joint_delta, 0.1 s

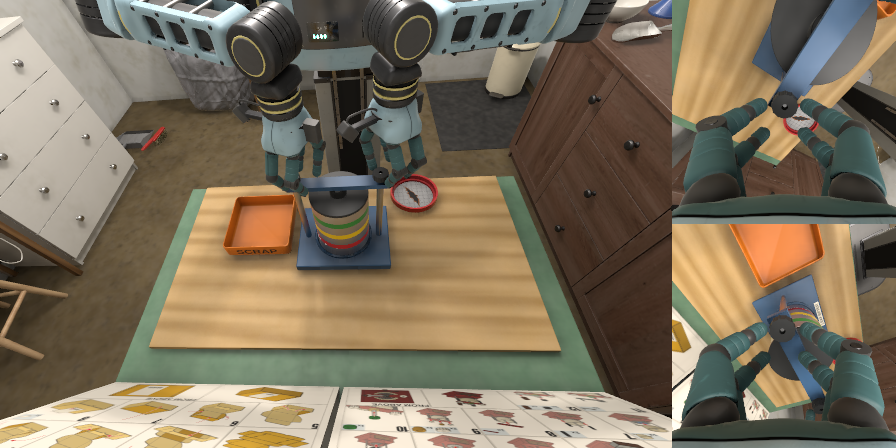R joints 110 27 -102 93 -73 86 88, 474 -72 1023, 0 0 -100, -92 40 0, 33, tips 19 -25 131, 19 24 131, -19 24 131, -19 -24 131. L joints 95 31 -84 99 -85 98 -79, 459 83 1022, 0 0 -100, -84 -54 0, 33, tips 19 24 131, 19 -25 131, -19 -24 131, -19 24 131. Torso joints 688. Base. Camera 853 37 1404, -58 -9 -81, -3 100 -9

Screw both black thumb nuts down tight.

R478514531531477515172500t500500500i500500500m500500500r500500500 L505489494508506495874499t500501500i500500500m500501500r500500500 B500500500
